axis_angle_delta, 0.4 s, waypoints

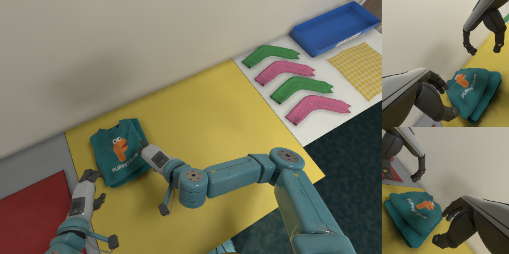R 485 -89 137, 35 10 -93, 90 25 36, 47, tips 15 16 125, 22 78 126, 4 77 126. L 483 87 136, 33 -11 -94, -89 29 -35, 46, tips 15 -16 125, 21 -77 125, 4 -77 125. Base. Camera 304 -127 722, 33 -20 -92, -51 -86 0

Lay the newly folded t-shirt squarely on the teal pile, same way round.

right position: 0.7 3.1 -5.2; rotation: 0.25 -0.96 -0.11 20.1; gripper: 4.7; thumb: 0.0 0.0 0.0; index: 0.0 -0.1 0.0; middle: 0.0 0.0 0.0
left position: -0.4 -1.3 -5.7; rotation: -0.27 -0.94 0.19 20.4; gripper: 4.7; thumb: 0.0 -0.1 0.0; index: 0.0 0.0 0.0; middle: 0.0 0.0 0.1
